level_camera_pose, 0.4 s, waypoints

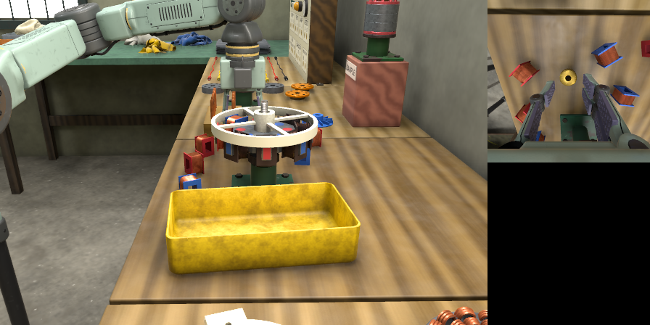R -3 273 815, 0 100 0, 100 0 1, 49. Base. Camera 328, 0 38 92, 100 1 0
R499568454500600500600500501049 B500500500

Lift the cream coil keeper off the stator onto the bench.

R503537438500600500600500501049
